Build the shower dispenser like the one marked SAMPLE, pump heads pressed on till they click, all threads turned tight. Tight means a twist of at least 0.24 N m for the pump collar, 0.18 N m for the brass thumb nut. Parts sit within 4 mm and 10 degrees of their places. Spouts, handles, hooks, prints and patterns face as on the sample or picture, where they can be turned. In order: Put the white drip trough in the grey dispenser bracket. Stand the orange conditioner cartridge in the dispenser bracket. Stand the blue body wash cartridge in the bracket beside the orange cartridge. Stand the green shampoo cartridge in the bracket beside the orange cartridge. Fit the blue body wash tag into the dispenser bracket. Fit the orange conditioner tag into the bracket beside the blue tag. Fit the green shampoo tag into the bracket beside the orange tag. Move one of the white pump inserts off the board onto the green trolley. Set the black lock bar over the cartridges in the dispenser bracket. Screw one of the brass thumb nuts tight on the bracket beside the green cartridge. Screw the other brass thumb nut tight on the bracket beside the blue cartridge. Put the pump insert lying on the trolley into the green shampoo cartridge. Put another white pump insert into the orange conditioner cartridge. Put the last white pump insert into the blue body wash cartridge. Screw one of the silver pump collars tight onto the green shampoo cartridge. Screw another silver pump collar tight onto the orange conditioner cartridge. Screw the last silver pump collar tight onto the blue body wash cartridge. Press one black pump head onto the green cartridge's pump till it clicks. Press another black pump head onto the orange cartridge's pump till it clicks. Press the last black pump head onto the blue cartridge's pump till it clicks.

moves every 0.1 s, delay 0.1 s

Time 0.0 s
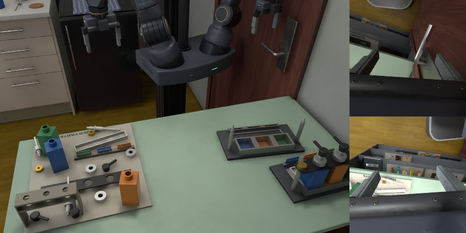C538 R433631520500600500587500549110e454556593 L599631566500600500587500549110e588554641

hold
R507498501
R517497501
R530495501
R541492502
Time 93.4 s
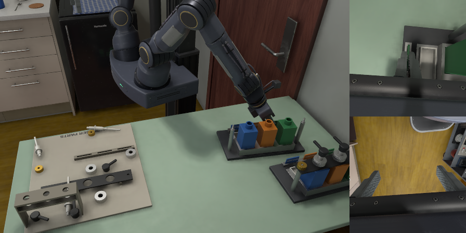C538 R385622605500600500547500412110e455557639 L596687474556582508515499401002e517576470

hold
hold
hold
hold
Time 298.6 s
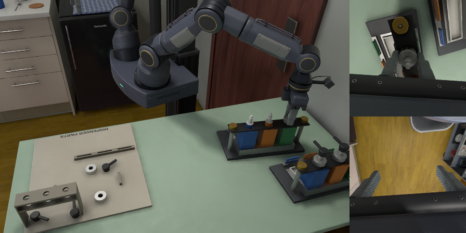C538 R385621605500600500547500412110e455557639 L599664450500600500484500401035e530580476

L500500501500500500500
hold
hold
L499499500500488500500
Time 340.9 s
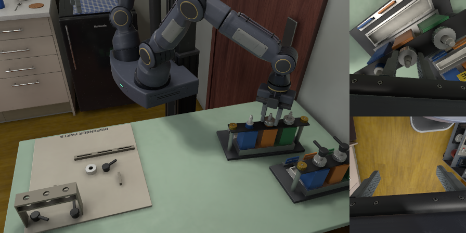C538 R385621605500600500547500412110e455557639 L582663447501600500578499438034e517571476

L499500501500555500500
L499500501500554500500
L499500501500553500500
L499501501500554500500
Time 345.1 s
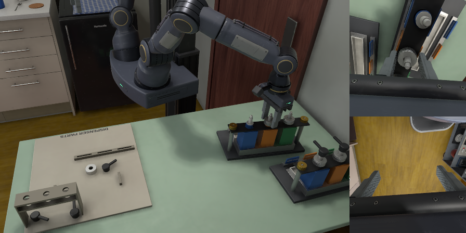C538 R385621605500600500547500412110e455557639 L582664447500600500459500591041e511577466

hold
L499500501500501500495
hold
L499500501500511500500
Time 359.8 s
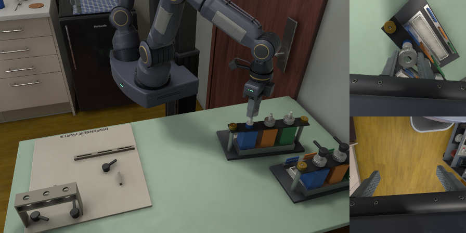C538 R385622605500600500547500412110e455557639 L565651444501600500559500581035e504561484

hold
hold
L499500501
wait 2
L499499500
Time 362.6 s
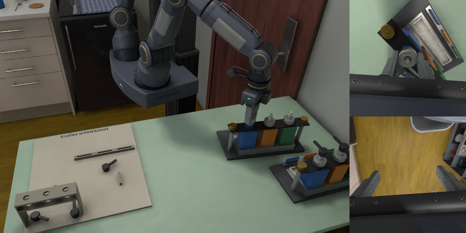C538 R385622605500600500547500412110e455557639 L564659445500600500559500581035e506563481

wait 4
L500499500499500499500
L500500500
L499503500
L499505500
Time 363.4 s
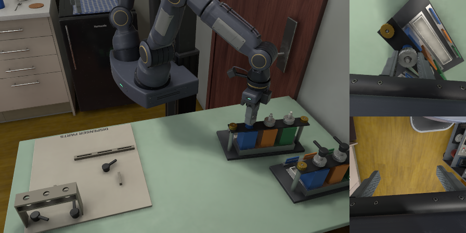C538 R385622605500600500547500412110e455557639 L565659445501600499559500581035e506563481

L500505500
L500505501
L500505501
L499505501
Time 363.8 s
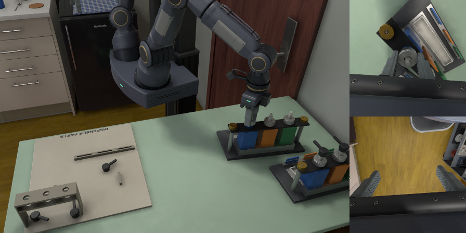C538 R385622605500600500547500412110e455557639 L565661445501600499559500581035e506564480

L499505500
L499506501
L499499501
L499499501
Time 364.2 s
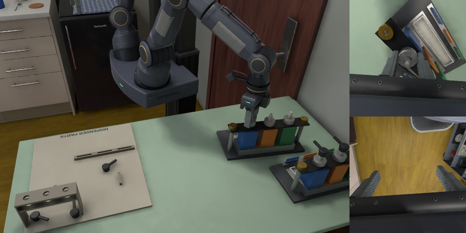C538 R385622606500600500547500412110e455556639 L565662444501600499559500581035e507564480

hold
hold
hold
hold
L499499501500522500500
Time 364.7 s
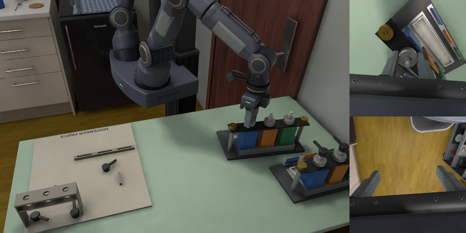C538 R385622605500600500547500412110e455557639 L565662445501600499559500581034e507564480

L499499501500545500500
L500499501501556500500
L500499501501557500500
L500499501501558500500
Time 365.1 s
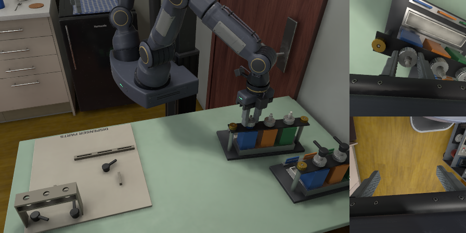C538 R385621605500600500547500412110e455557639 L565662444500600499597500523034e508564481

L499499501500555499500
L499500501500541499500
L499499501500528500500
L500500501501521500500
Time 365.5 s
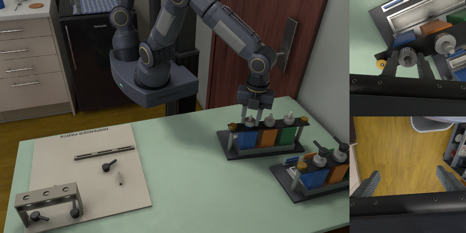C538 R385621605500600500547500412110e455557639 L565662444500600499594500466034e508564482

L500500501501519500500
L500499501501518499500
L499499501500521499500
L499500501500534500500
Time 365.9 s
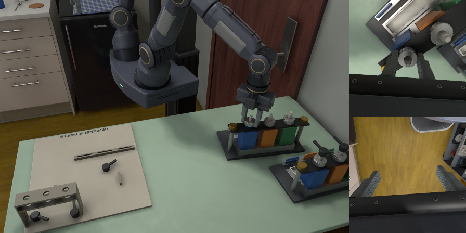C538 R385622605500600500547500412110e455557639 L565662444500600500578500437034e509563482

L500500501500547500500
L500500501501554500500
L499500501501556499500
L499500501500557499500
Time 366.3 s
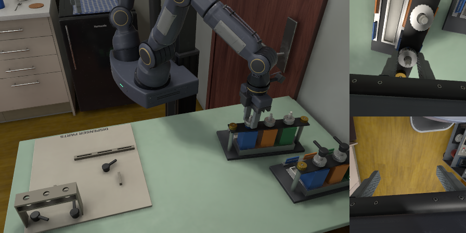C538 R385622605500600500547500412110e455557639 L565663444500600500525500403034e510563483

L500500501500552500500
L500500501501533500500
L500500501500513500500
hold
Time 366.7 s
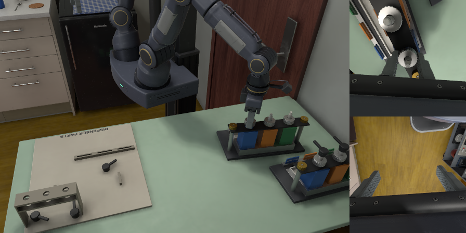C538 R385622605500600500547500412110e455557639 L565663444500600500466500406034e510563484

hold
L499500501500500500510
L499500501500500500507
hold
hold
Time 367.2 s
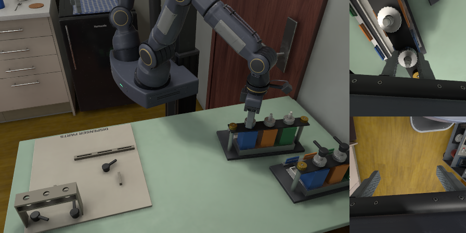C538 R385622605500600500547500412110e455557639 L565663445500600500465500406044e510563484

L500499500500496500500
L500499500500478500500
L500499500500459500500
L500499500500449500500e500500500
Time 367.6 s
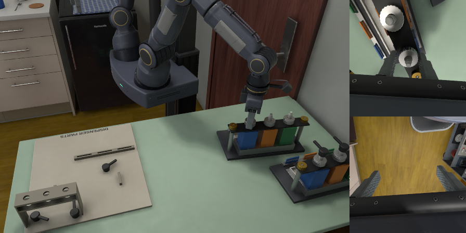C538 R385621605500600500547500412110e455557639 L565663445500600500485500401041e510563483

L500499501500446500500
L500499501500446500500
L499499501500447500500
L499499500500447500500
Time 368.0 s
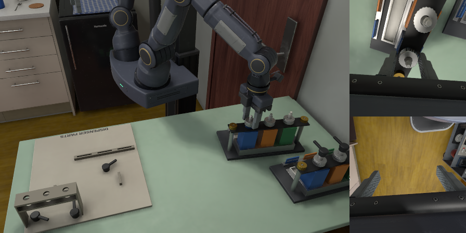C538 R385622605500600500547500412110e455557639 L565663445500600500558500419041e510563483

L499500501500446500500
L500500501500447500500
L500499501500446500500
L499499500499446500500
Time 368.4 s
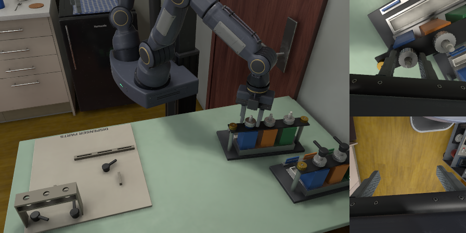C538 R385622605500600500547500412110e455557639 L565663445500600500598500483041e508564481

L499499500499446500500
L499499501500447500500
L500499501500446500500
L500500500500447500500
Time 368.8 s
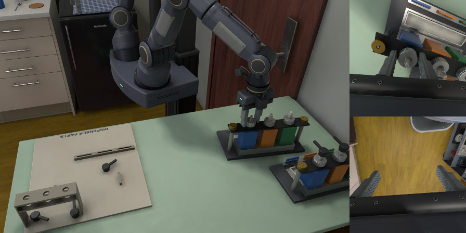C538 R385622605500600500547500412110e455557639 L565663445500600500583500556041e507564480

L500500500499445500500
L499499500499447500500
L499499501500447500500
L499499501500446501500e499501498
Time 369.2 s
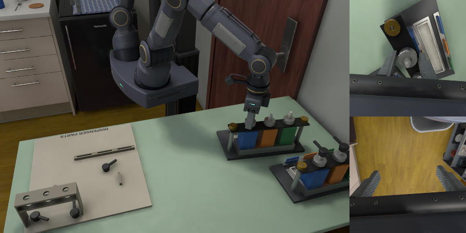C538 R385622605500600500547500412110e455557639 L565663444500600500519500598041e505565478

L500500501499447500500
L500499501499447500500
L500499500500446500500
L500499500500446500500
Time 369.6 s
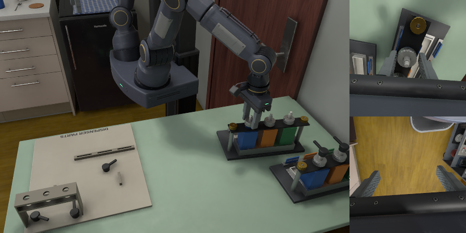C538 R385622605500600500547500412110e455557639 L565663445500600499445501583041e504565477

L500500501500447500500
L499499501499447500500
L499499501499447500500
L499499500500446500500
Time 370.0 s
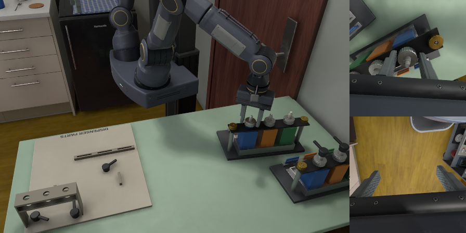C538 R385622605500600500547500412110e455557639 L565663445500600500405500531041e503566475

L500500501500446500500
L500500501500446500500
L500499501500450500500e497502496
L500499500500468500500
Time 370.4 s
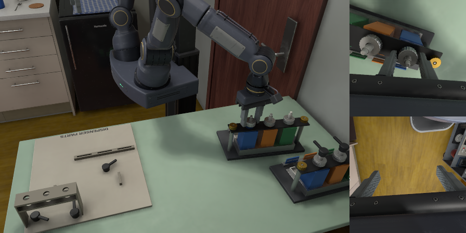C538 R385622605500600500547500412110e455557639 L565663445500600500416500447041e501568472

L500499501500487500500
hold
L499499500500500500490
hold
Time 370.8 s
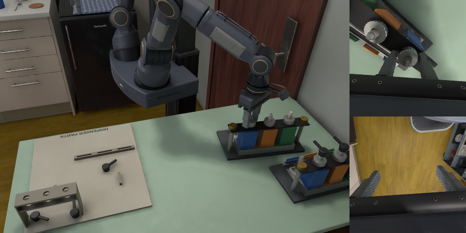C538 R385622605500600500547500412110e455557639 L565663445500600500428500431041e500568472

hold
L500500501
L500500501499504500500
L500500501500522500496
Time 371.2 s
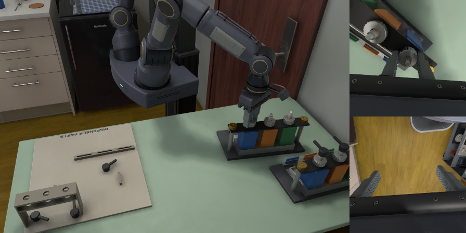C538 R385622605500600500547500412110e455557639 L565662444500600500427500431034e501568472

L500500501500542500500
L500500501500552500500
L499500501500555500500
L499500501500554500500
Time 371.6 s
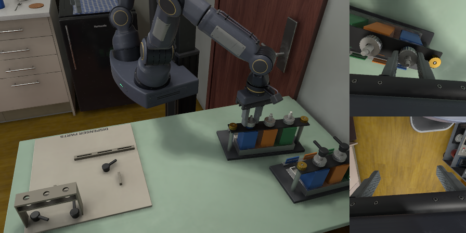C538 R385622605500600500547500412110e455557639 L565663445500600500401500484034e502567474

L499500501500554500500
L499500501500555500500
L499500501500554500500
L499500501501554500500
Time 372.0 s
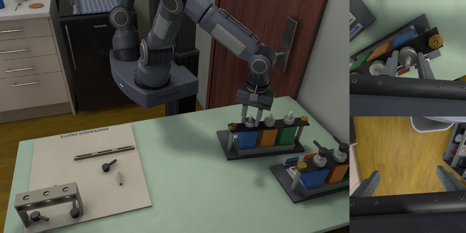C538 R385622605500600500547500412110e455557639 L565663445500600499419501558034e504565476

L499501501501554500500
L499501501501555500500
L499501501500554500500
L499501501500554500500
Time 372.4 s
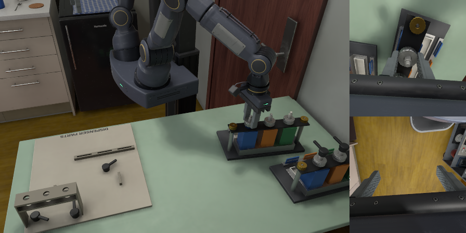C538 R385622605500600500547500412110e455557639 L565663444501600499484501599034e505565478

L499501501501554500500
L499501501501555500500
L499501501501554500500
L500501501501555500500
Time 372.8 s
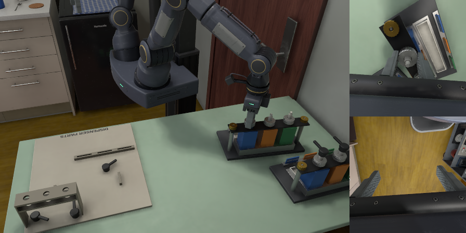C538 R385622605500600500547500412110e455557639 L565663444500600500550500587034e506564479

L500501502500554500500
L500501502500554500500
L499501501501555500500
L499501501501555500500
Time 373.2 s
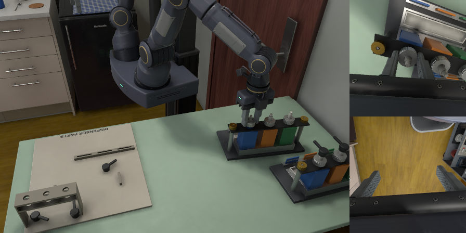C538 R385622605500600500547500412110e455557639 L565663444500600500599500515034e508564481

L499501501500554500500
L500501502500555500500
L500501502501554499500e505499506
L500501501501554499500
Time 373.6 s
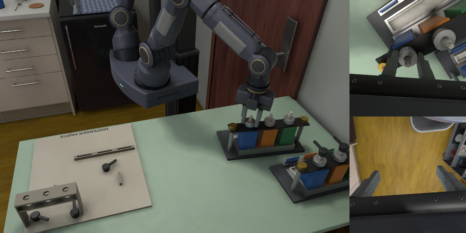C538 R385622605500600500547500412110e455557639 L565663444500600500581500441034e509564482

L500501501500554500500
L500501501500555500500
L500501501500554500500
L500501501500554500500
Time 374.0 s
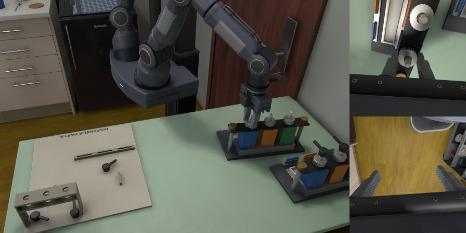C538 R385622605500600500547500412110e455557639 L565663444500600500515500401034e510563484

L500501501500551500500
L500501501500532500500
hold
L500501501500502500500
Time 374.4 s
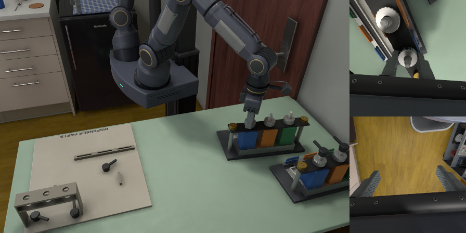C538 R385622605500600500547500412110e455557639 L565663444500600500460500408034e511563485

hold
L500501501500499500510
L500501501500499500507
hold
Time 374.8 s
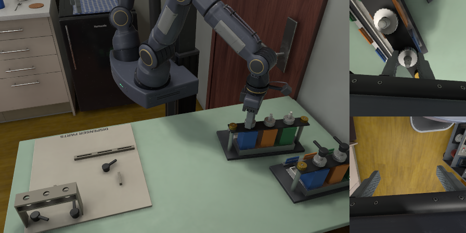C538 R385622605500600500547500412110e455557639 L565663445501600500458500409043e511563485

hold
hold
L500498500
L500497500500496500500
L500498500500478500500
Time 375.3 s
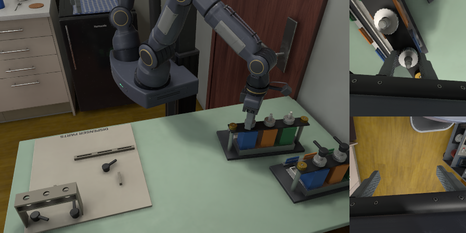C538 R385621605500600500547500412110e455557639 L565663445500600500459500409041e511563484

L500499501500459500500
L499499501500448500500
L499499500500447500500
L500499500500446500500
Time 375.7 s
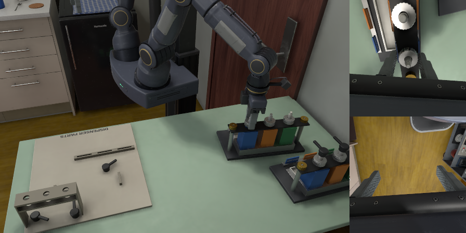C538 R385621605500600500547500412110e455557639 L565663445500600500506500400041e510563484

L500500501500446500500
L499500501499446500500
L499499501499445500500
L500499500500445500500
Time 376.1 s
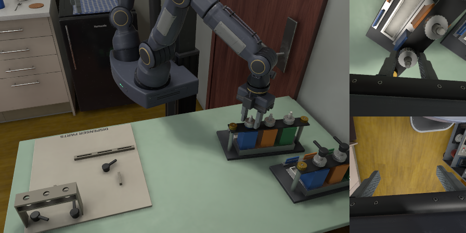C538 R385621605500600500547500412110e455557639 L565663445500600500581500441041e509564482

L500499500500446500500
L499500501500446500500e500500499
L499499501500446500500
L500499501500446500500
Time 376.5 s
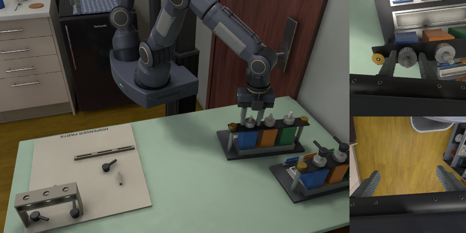C538 R385621605500600500547500412110e455557639 L565663445500600500599500516041e508564481

L499499500499446500500
L499499500499446500500
L500499501500447500500
L500500501500446500500
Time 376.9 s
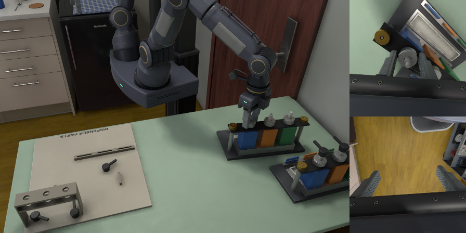C538 R385622605500600500547500412110e455557639 L565663444500600500566500575041e507564480

L500500500499446500500
L499500500499446500500
L499499501500447501500
L499499501500446501500
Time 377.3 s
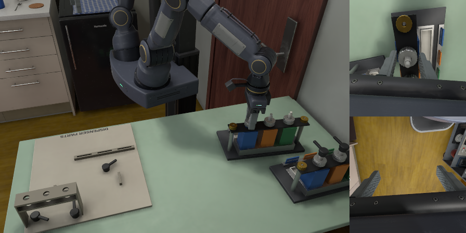C538 R385622605500600500547500412110e455557639 L565663444500600500484500599041e505565477

L500499500499446500500
L500499501500445499500
L500499501500446500500
L500500500499446500500e498501497
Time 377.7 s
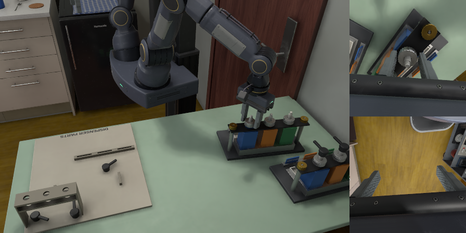C538 R385622605500600500547500412110e455557639 L565663445500600500425500566041e504566476

L500500501499446500500
L499499501500446500500
L499499500500446500500
L500499500500446500500
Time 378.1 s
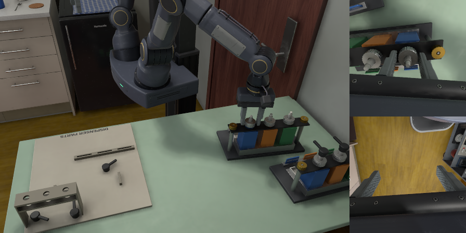C538 R385622605500600500547500412110e455556639 L565663445500600500401500484041e502567473

L500499501500449500500
L500499501500467500500
L499500501500488500500
hold
